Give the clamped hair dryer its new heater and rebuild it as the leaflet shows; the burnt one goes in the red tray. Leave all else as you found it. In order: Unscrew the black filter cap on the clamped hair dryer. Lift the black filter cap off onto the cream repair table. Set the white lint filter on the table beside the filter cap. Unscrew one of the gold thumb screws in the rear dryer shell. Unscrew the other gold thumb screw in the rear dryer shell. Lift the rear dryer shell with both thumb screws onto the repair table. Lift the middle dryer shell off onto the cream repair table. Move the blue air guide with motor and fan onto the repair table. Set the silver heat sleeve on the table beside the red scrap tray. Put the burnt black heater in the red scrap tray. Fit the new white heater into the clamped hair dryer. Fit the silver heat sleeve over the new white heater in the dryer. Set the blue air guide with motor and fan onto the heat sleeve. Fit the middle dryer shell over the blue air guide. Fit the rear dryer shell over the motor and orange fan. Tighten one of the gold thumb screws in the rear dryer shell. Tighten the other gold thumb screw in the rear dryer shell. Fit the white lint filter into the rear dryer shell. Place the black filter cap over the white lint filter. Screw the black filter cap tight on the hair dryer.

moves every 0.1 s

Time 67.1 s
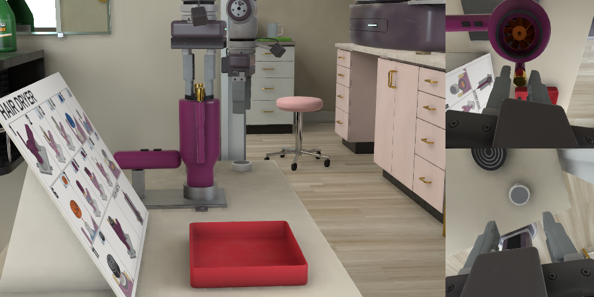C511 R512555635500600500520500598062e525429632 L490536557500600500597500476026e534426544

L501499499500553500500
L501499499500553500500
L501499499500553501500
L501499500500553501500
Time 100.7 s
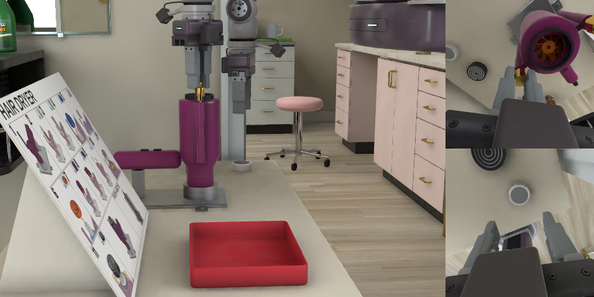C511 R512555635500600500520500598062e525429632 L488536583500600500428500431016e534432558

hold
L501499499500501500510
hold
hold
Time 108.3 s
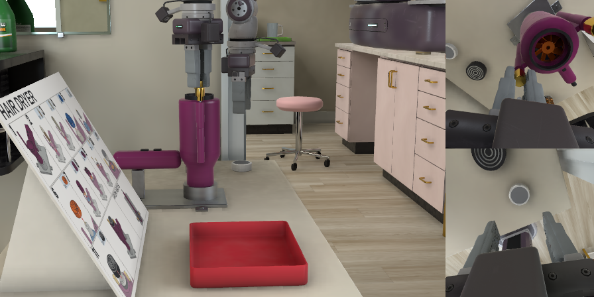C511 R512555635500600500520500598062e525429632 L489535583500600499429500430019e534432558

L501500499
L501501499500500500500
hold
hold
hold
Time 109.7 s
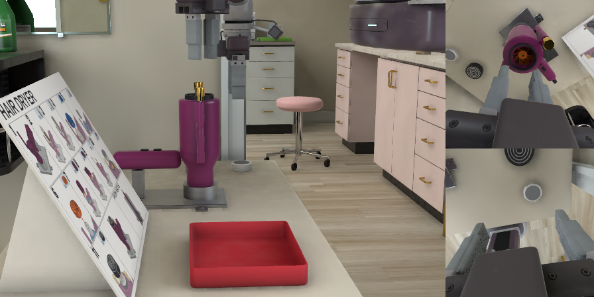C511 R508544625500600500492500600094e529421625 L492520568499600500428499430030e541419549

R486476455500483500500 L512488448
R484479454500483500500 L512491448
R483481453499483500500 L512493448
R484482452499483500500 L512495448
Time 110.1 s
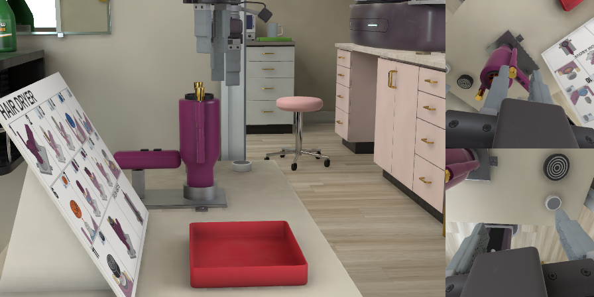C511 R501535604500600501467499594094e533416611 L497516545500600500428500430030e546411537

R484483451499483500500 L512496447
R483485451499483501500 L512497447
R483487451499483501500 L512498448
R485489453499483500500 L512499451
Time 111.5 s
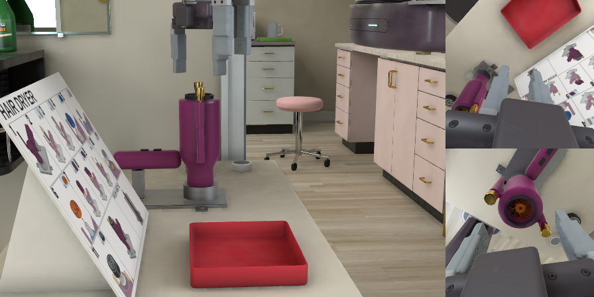C511 R489528570500600500425500566094e532420593 L505515509500600500428500430030e552407518

R501499502 L501500502
hold
L501499501
hold
hold
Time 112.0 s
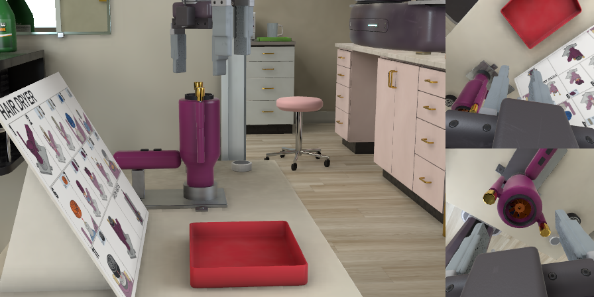C511 R489527571500600500425500566094e533420593 L505515509500600500428500430030e552407518

R501509501
R501520501
R500528501
R500531501
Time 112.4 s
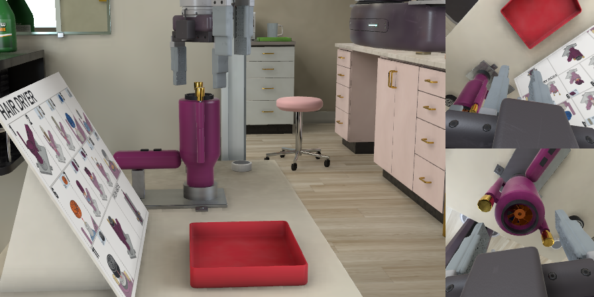C511 R489535571500600500425500566094e529425591 L505515509500600500428500430030e552407518

R501528501
R502520500500500501500
R502510500
hold
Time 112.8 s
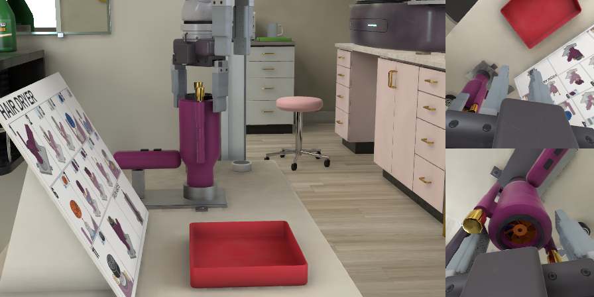C511 R489545571500600500425500566094e527431590 L505515509500600500428500430030e552407518

R501499501
hold
R501499501500500500479
hold
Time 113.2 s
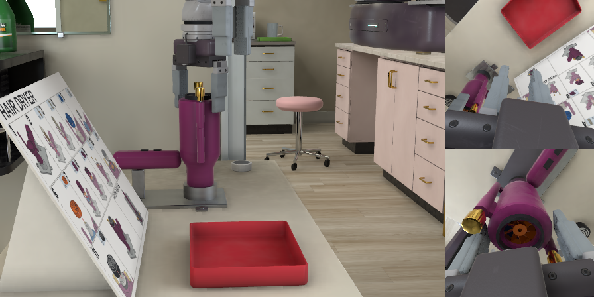C511 R489545571500600500425500566079e527431590 L505515509500600500428500430030e552407518

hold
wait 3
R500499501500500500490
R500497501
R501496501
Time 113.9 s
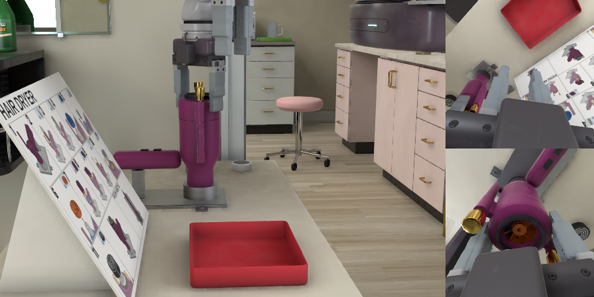C511 R489544571500600500425500566079e526431590 L505515509500600500428500430030e552407518

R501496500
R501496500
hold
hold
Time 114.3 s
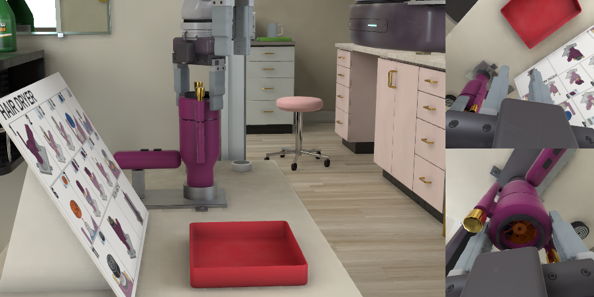C511 R489544571500600501425499566079e527431590 L505515509500600500428500430030e552407518

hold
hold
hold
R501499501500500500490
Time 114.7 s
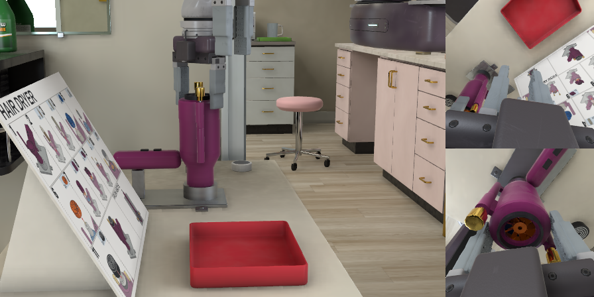C511 R489543571500600500425500566080e527430590 L505515509500600500428500430030e552407518

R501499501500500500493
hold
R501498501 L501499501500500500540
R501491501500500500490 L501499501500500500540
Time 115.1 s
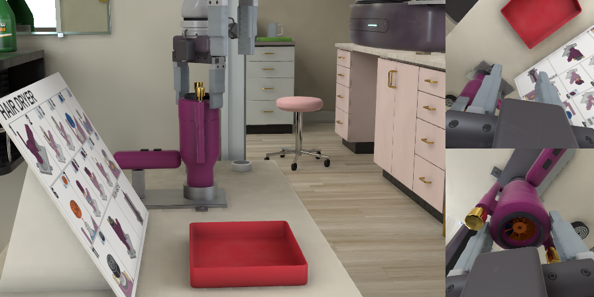C511 R489543571500600500425500566079e527430590 L505515509500600500428500430048e552407518

R501482501 L501499501500500500540
R502477501 L501499501500500500524
R501475502500501500500 L501499502500501500500
R496480507500505500500 L500501508500507500500
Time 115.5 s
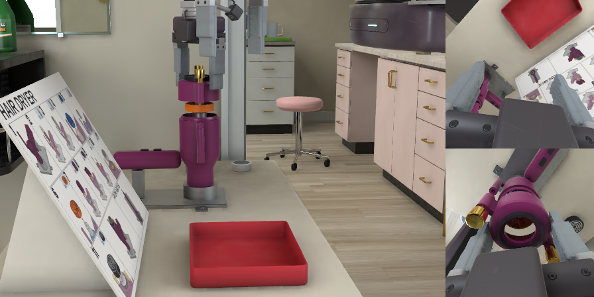C511 R488533571499600500426500567079e530424592 L505515510500600500427500432094e552407518

R491487515500509500500 L497504516500514500500
R483492526500511500500 L494508528500517500500
R477495535500512500500 L492511537500517501500
R474502539500512500500 L491512543500517501500
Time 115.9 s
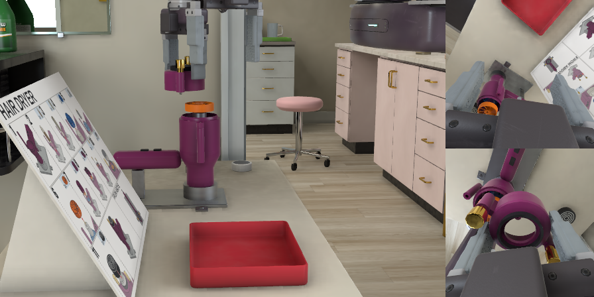C511 R481530581500600500437500577079e528423598 L502519520500600500414500449094e548409524

R473509541500511501500 L491513546500517500500
R474516539500511501500 L490514545501517500500
R476523535501511501500 L491514545501517500500
R479530531501511501500 L491514545501516500500
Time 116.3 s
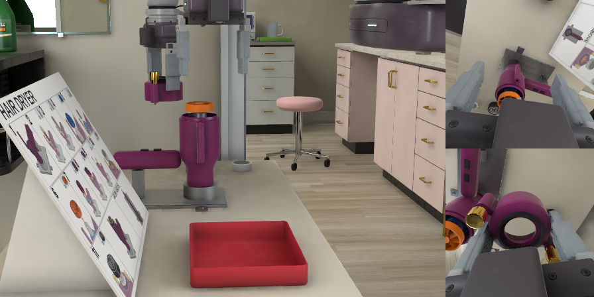C511 R470537598500600500451500587079e519432607 L497525540500600499404500474094e542415534

R483536527500511501500 L491515545501517501500
R486541522500511501500 L491515544501517501500
R489544518501511501500 L491515543501517500500
R492547513501511501500 L491515540501517500500
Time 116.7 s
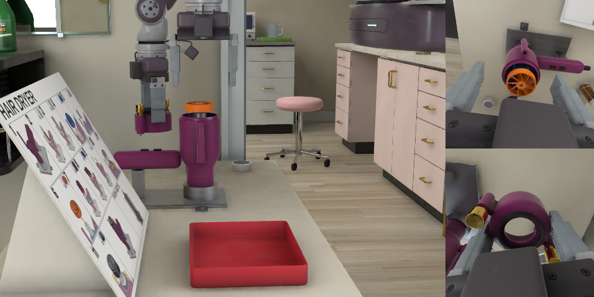C511 R462558609500600500469500595079e512448613 L492533562500600499400500503094e537423545

R494547509500511501500 L493515533501516501500
R497544505500511501500 L496514521501514501500
R499540502500511501500 L498513511501511500500
R500530500500511501500 L500513504501506500500
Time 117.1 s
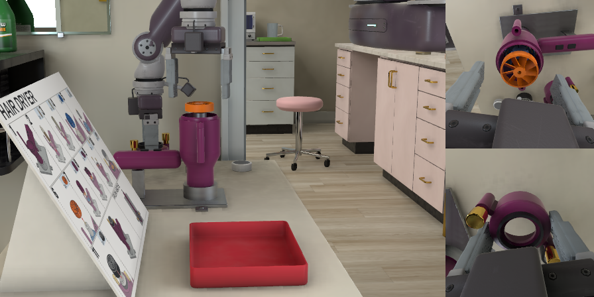C511 R460577611500600500485500599079e508467614 L489540570500600500402500522094e533430551

R501521499500511501500 L501513500500506501500
R502511499 L501508499500523501500
R501502499500502500500 L501501500500543500500
L501499499500552500500
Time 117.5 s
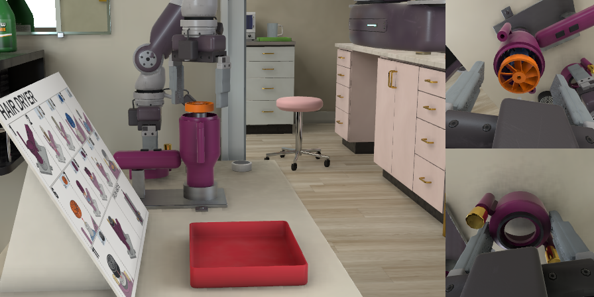C511 R460581611500600500494500600079e508473614 L489543570500600500422500562094e532433552

L501499499500554500500
L501499499500553500500
L501499500500553500500
L501499500500553500500
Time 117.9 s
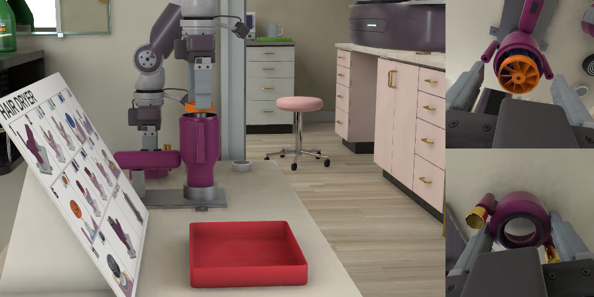C511 R460581611500600500494500600079e508473614 L489543570500600500492500600094e532433552

L502499499500553500500
L502499499500554500500
L501499499500550500500
L501499500500531500500
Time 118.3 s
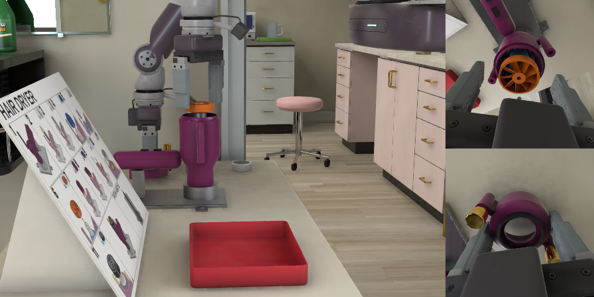C511 R460581611500600500494500600079e508473614 L489543570500600500558499581094e532433552

L501500500500511500500
hold
L501499499
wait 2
L502499499
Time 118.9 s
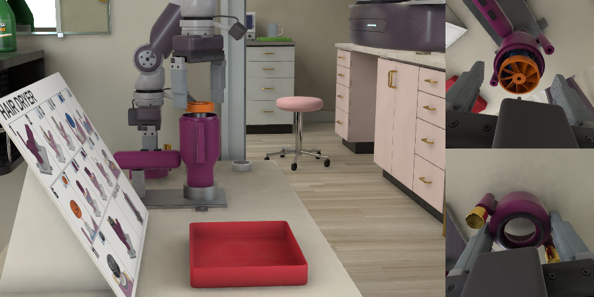C511 R460581611500600500494500600079e508473614 L489543570501600500566499575094e532433552

R502498499 L502499498
hold
R501498499
hold
hold
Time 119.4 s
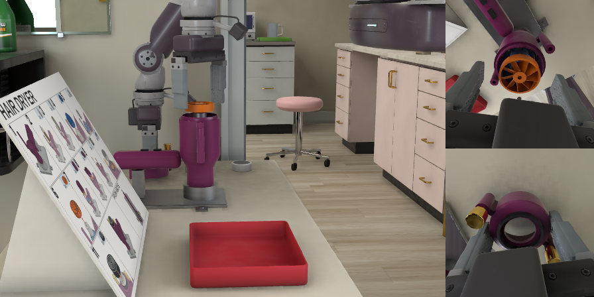C511 R460581611500600500494500600079e508473614 L490543570501600500566499575094e532433552

R501503500 L501505500
R501507500 L501511500
R501508499 L501517500
R501507499 L501520500500500501500
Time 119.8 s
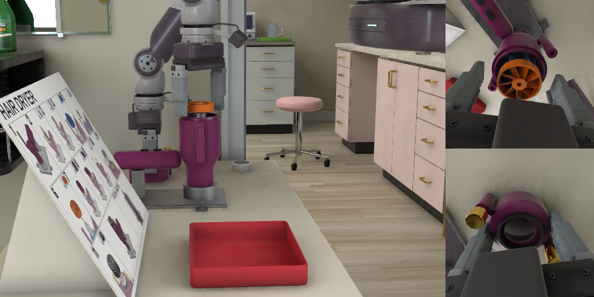C511 R460584611500600500494500600079e508476614 L490548570501600500566499575094e530436552

R501503500 L501518499
L501512499
L501505500
L501501500
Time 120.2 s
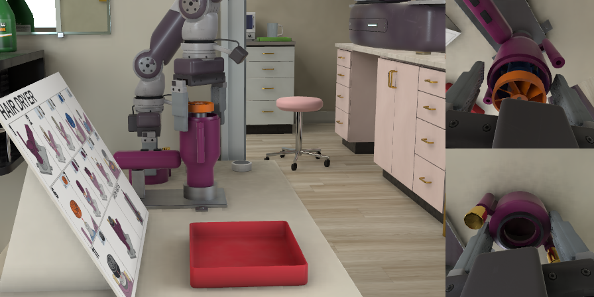C511 R460585611500600500494500600079e509477614 L490554570500600500566500575094e529441553

hold
hold
hold
hold
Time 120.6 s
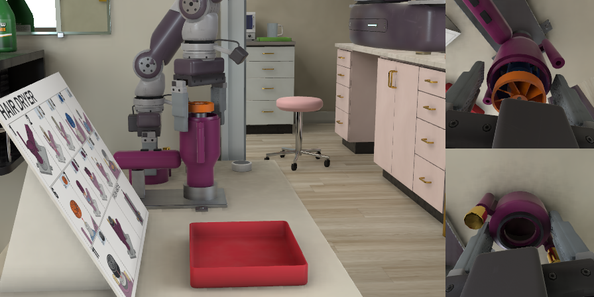C511 R460585611500600500494500600079e509477614 L490554570500600500566500575094e529441553

R502501499
hold
R502501499500500500500
hold
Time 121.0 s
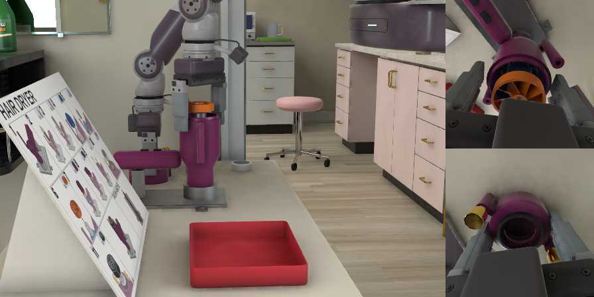C511 R460585611500600500493500600079e509477614 L490554570500600500566500575094e529441553

hold
R502501500500500500515 L500499500500500500479
R502500500
hold
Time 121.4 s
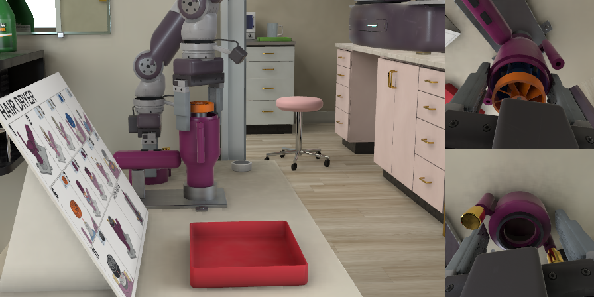C511 R460585611500600500493500600094e509477614 L489554570500600500566500575079e529441553

hold
hold
L502499499500500500490
hold
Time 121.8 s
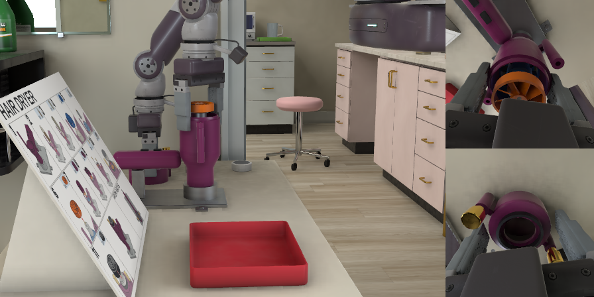C511 R460585611500600500493500600094e509477614 L489554570500600500566500575079e529441553

hold
L501490500
L501480500
L501472499
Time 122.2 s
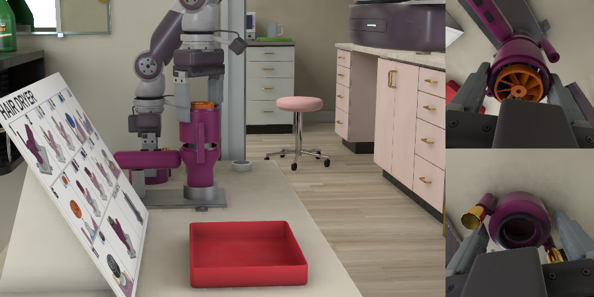C511 R460585611500600500493500600094e509477614 L489548570500600500566500575079e530437553

R502497500 L501468499
R502489500 L501466499
R501480499 L501466500
R500469499 L502467499
